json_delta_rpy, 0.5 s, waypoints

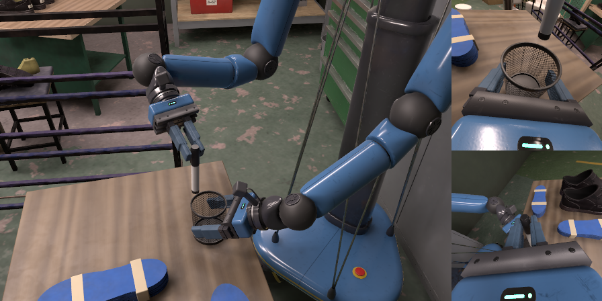R 549 -156 231, 30 85 -43, 94 -33 0, 19. L 550 -128 50, 31 -86 -41, -94 -34 0, 82. Camera 986 296 728, -60 -50 -62, -63 77 -1

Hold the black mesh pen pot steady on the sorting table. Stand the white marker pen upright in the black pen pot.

{"right": {"position": {"x": -5.6, "y": 25.6, "z": 5.5}, "rotation": {"roll": 5.1, "pitch": -1.7, "yaw": 0.0}, "grip": 0.10}, "left": {"position": {"x": 0.0, "y": 0.0, "z": -0.3}, "rotation": {"roll": 0.0, "pitch": 0.2, "yaw": 0.0}, "grip": 0.79}}
